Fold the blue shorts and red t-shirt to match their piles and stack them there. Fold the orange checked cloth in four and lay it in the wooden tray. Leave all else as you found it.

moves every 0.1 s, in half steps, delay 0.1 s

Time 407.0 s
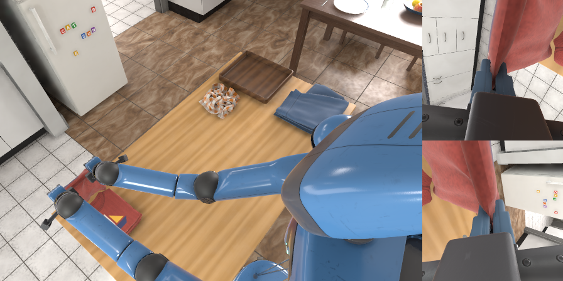C553 R382750399440564548450423540008e496717360 L359750370441564548550576459008e459720297

R521514483502500502500 L521512483502500502500
R521514483 L523512483
R523512483502500502500 L523514483
R523512483 L521512483502500502500
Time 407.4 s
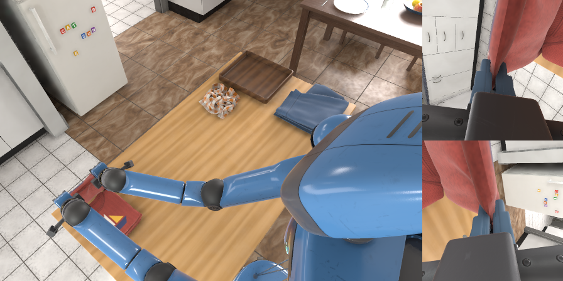C553 R386753395439563548451423540008e501724358 L364753366440564548550577460008e464728294

R521514483502500502500 L521514483
R518516484 L520516485502500502500
R518518484502500502500 L518516484
R518516484 L518516484502500502500
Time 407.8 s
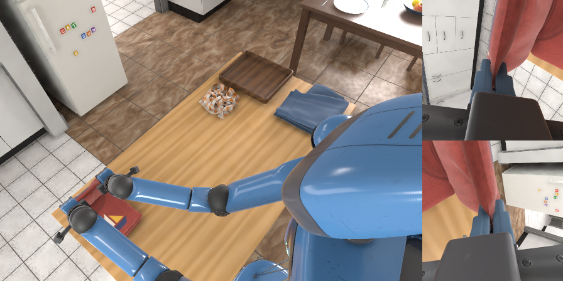C553 R391756391439562549451422539008e506730356 L368756362439563549549578461008e469735290

R520518485504500503500 L520518487
R520518487 L520520487502500502500
R518520486 L518520486
R518518486502500502500 L516520484502500502500
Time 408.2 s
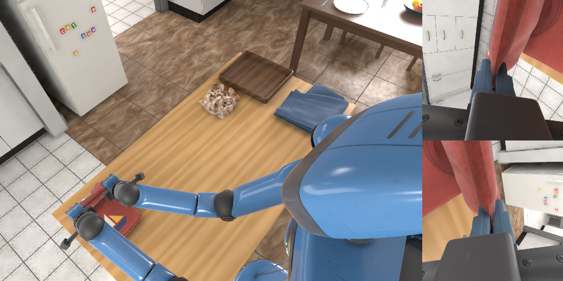C553 R395761388438561550452421538008e511736354 L372761359439562549548579461008e474740287

R518520486 L518520486502500502500
R518520486502500502500 L518518486502500502500
R516520486 L518520486502500502500
R518520486502500502500 L516520486
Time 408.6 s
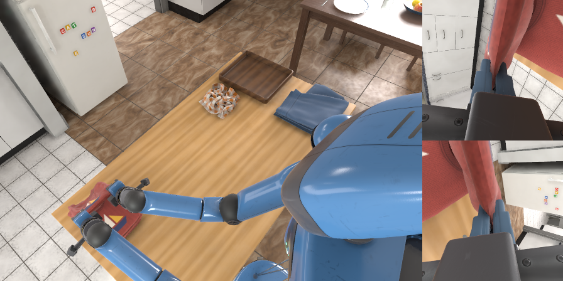C553 R399765384437560550453420537008e515740352 L376765356438560550547580462008e479744283

R518520486504500503500 L516520486502500502500
R516522486 L518522486
R516522486502500502500 L516522488504500503500
R516522488 L516522488
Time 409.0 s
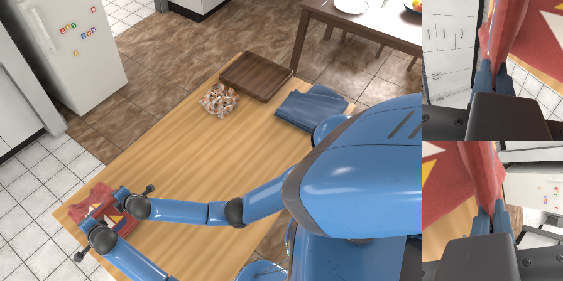C553 R403770381437558551454419536008e520743350 L380770353437559550546581463008e483748280

R516520488501500504500 L518520486502500502500
R518520486 L516520486
R518520486502500502500 L516522486502500502500
R516522486504500503500 L516520488
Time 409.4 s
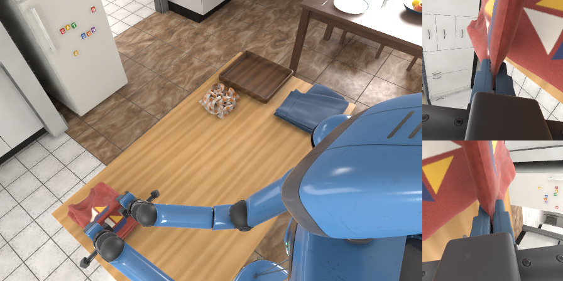C553 R406775378436557551456418536008e524746349 L384775350436558551545582464008e488751277

R516522488 L516522486502500502500
R518522488502500502500 L516520486503500505500
R516520486 L518522486
R516520486502500502500 L518520486502500502500
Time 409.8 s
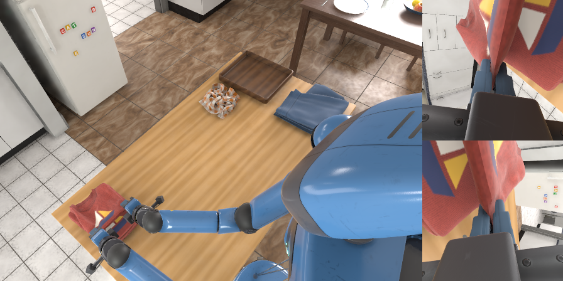C553 R410780376435555552457417534008e528748348 L387780347435555552543583465008e493753274

R518520486503500505500 L516520486502500502500
R518518488 L516520488502500502500
R514516490502500502500 L514516490502500502500
R509510491 L509510491
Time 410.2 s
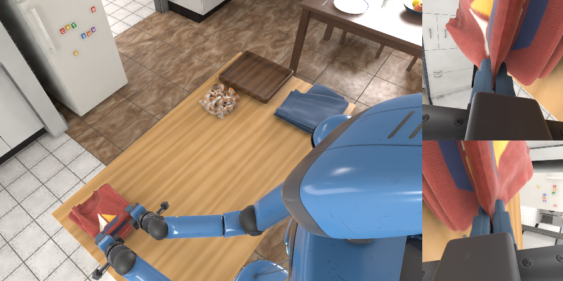C553 R414785373434553553459415533008e532751347 L391785344434554553542584466008e497755271

hold
L502500498
R500500500
hold
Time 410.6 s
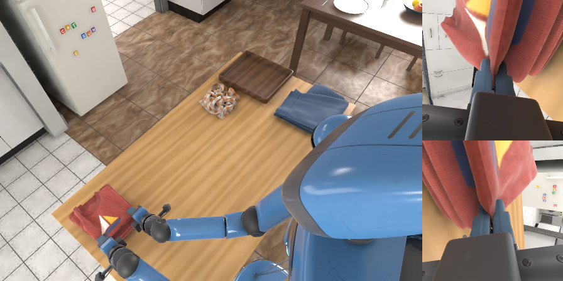C553 R415786371434553553459415533008e534751347 L392786343434553553541585466008e499756269

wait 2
R500494502500500500510 L498496502502500500510
R497492504500500500515 L495492503502500500515
R495490503 L495490503
R497490504500500500515 L497490504500500502526
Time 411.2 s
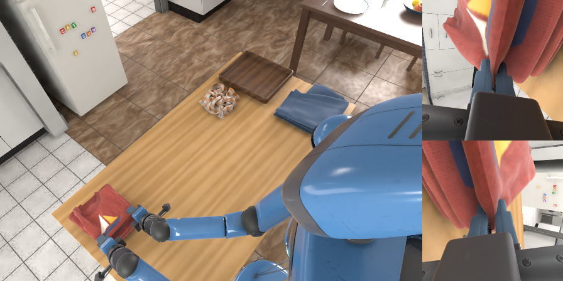C553 R415785372434553553459415533019e533751347 L392786343434553553542585467008e498756270

R497490504 L497490504
R497494504500502500512 L495490503500500500525
R495490503 L495490503
R496494501 L497494504
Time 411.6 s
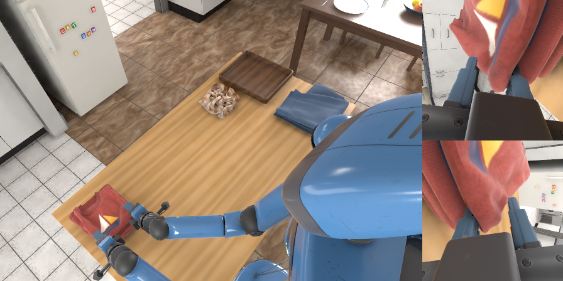C553 R414783373434553553459415533046e532750347 L391783344434553553541585467046e497755270

R496494501 L497496504
hold
L500498500
L502498498
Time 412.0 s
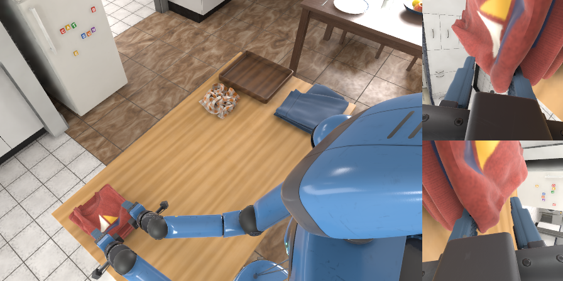C553 R413782373434553554459415534046e532750347 L390783345434553553541585467046e497755271

R507500495 L507498495
R514500490 L512498490
R520498485 L518498484
R523494481 L525496481
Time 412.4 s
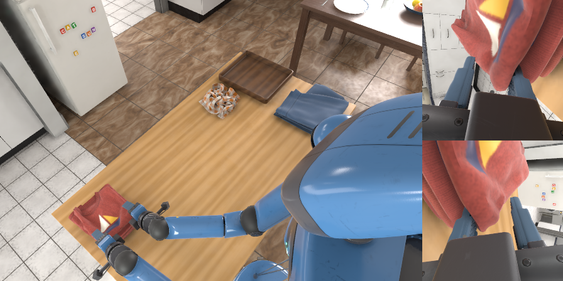C553 R415783372434553554459415534046e533751347 L391782344434553553541585467046e498756270

R525494479 L525494479
R525492479 L525494479
R525494481 L525494481
R523490483500500498500 L523490483
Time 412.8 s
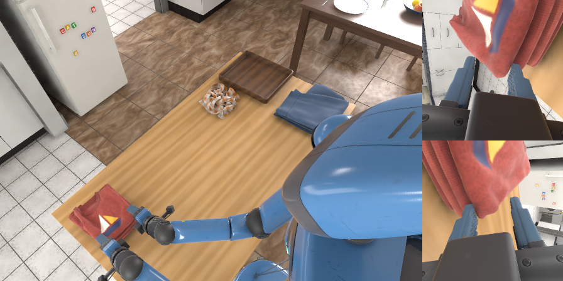C553 R420781368434553554459415533046e538753346 L397781339434553553541585467046e504758266

R523486483499500496500 L523486483498502498500
R523484481497500495500 L523482483497502495500
R521480483497500495500 L521480483497500495500
R518478486497500495500 L518478484497500495500
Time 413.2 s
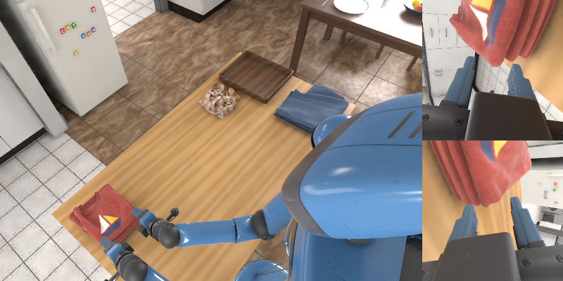C553 R425778363435555553457416534046e542754345 L402778335435555553542584465046e508759263

R516478488497500495500 L516478488497500493500
R514478490497500495500 L514478490495500493500
R511476492495500493500 L511476492495500495500
R511472492495500493500 L509474491495500495500
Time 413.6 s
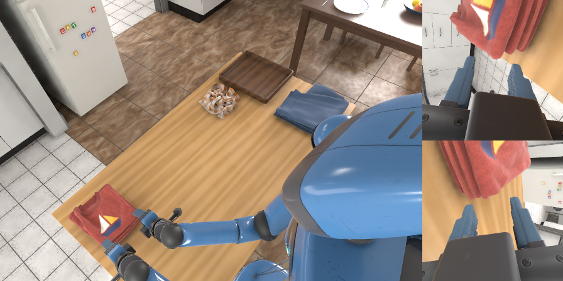C553 R429774360437559551454419537046e543755344 L406774332438559551546581463046e509759262

R509470491495500493500 L509472491495500493500
R509470493495500493500 L509470493495500491500
R507470493493500493500 L509468495493500491500
R505468495493500491500 L507466495493500493500
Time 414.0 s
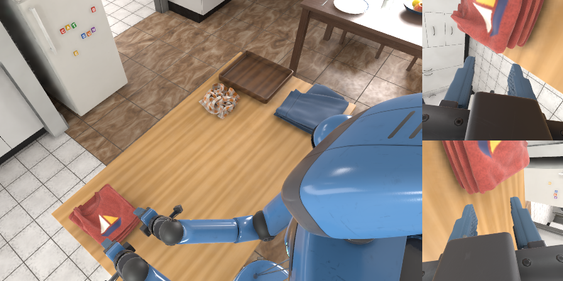C553 R431767359440564548450423540046e541754344 L408767330441564549550577460046e507759264

R504472499495500493500 L503474496495500493500
R502482500497502495500 L500482498497500495500
R500490500 L500488500498500498500
hold
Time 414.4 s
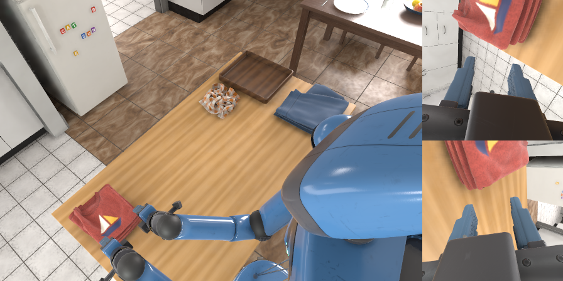C553 R432762358444569546446427543046e537753344 L409762329444569546553573457046e503758266

hold
hold
L490500511
L477500521
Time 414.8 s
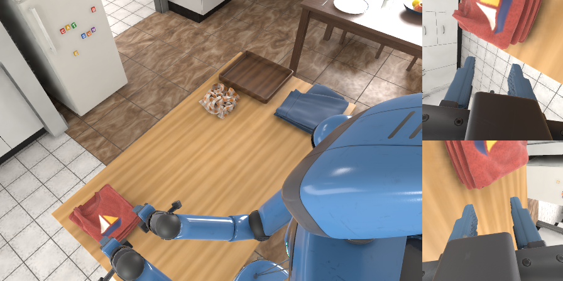C553 R432761358444569546446428543046e537753343 L409761330444569546554572457046e503757266

L461502533
L451502544
L451502548500500502500
L451502546
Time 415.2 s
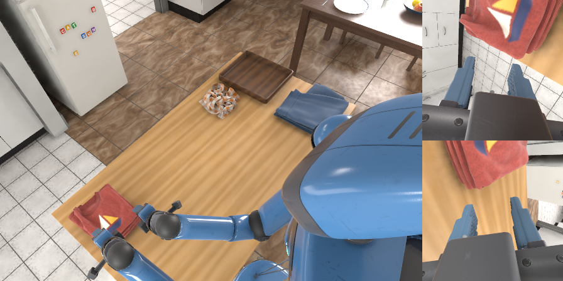C553 R432761358444569546446428543046e537753343 L399762338444569546554572457046e495755271

L449504543
L449504545502498502500
L449504545
L449506545502500502500
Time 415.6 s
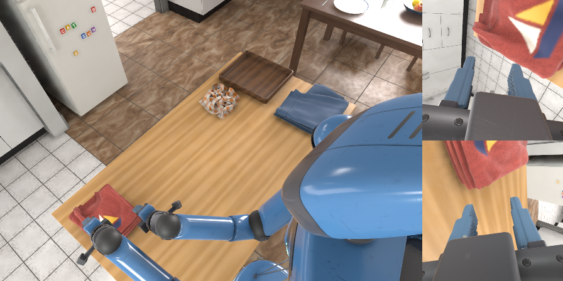C553 R432761358444569546446428543046e537753343 L388763348443568546553573457046e486749279

L449506545502500502500
L449506547502500502500
L447508549503500505500
L447512549
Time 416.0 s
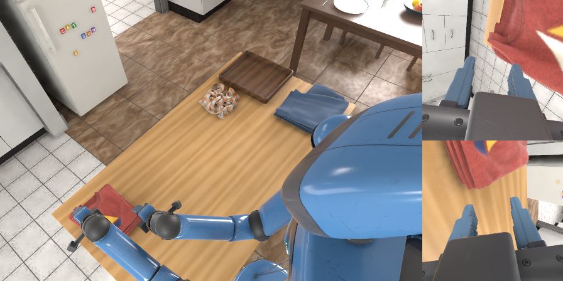C553 R432761358444569546446428543046e537753343 L376764359442567547552575458046e476742286

L451518544502500502500
L461522535502500502500
L473526520
L485526508
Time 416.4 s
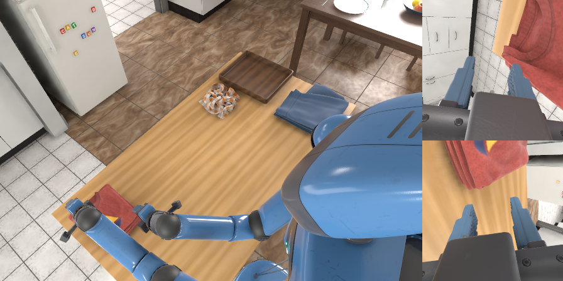C553 R432761358444569546446428543046e537753343 L366769368441565548550576459046e467731293

L494520501
L498512498
L499508496
L499510496
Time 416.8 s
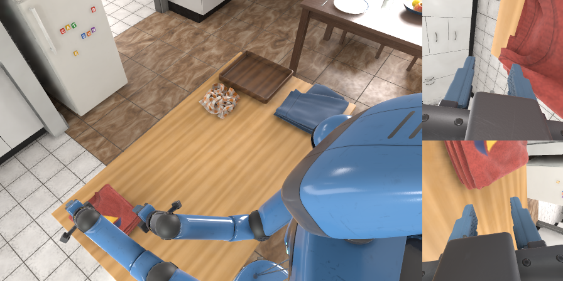C553 R432761358444569546446428543046e537753343 L364773368441565548550576459046e465728295

L497510495
L497508495
L497510495
L497510493
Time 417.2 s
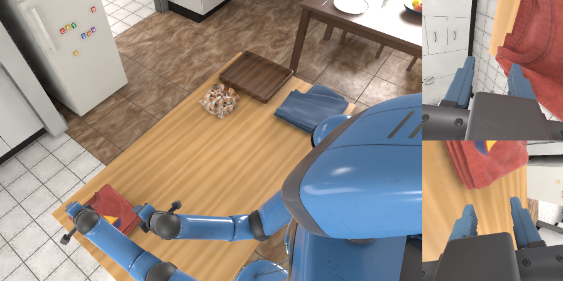C553 R432761358444569546446428543046e537753343 L364775367441565548550576459046e464728294

L497508493
L497510493
L495510495
L495508495
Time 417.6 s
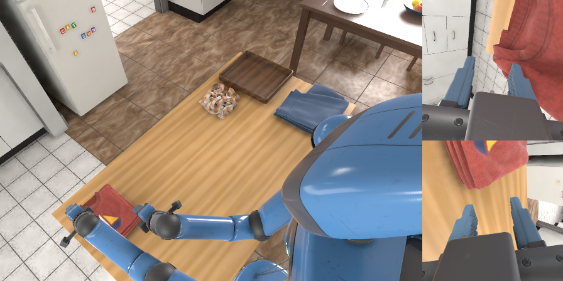C553 R432761358444569546446428543046e537753343 L363778366441565548550576459046e464727294

L497508495
L499506496
hold
hold
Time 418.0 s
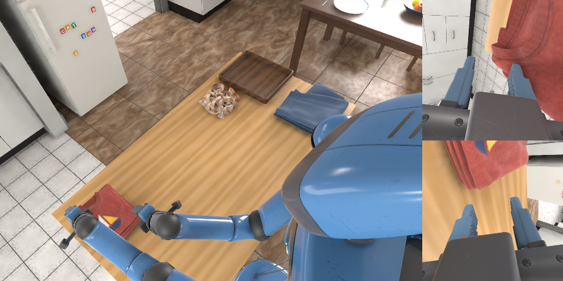C553 R432761358444569546446428543046e537753343 L362779365440565548550576459046e463726294

hold
R505496509496502499503 L502484498
R507494521492504499508 L503466496500500500503
R510492532488508498500 L507456495500498498503
R508488542484512498513 L511452493501496494509
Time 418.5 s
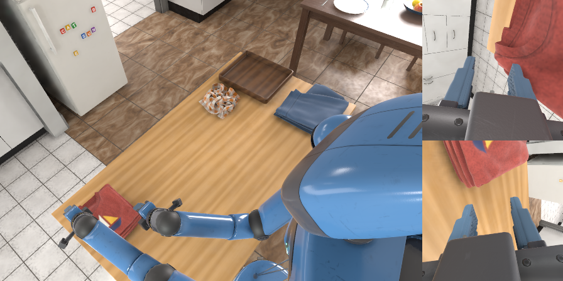C553 R433760360445571545447429546046e537753344 L362776365441565548550576459046e464728293

R506486545482512497500 L520456491502492488500
R501484547482512495506 L524462489503488482510
R497484548484512496500 L528466490501484476500
R495486546484512496505 L530470488502482472507
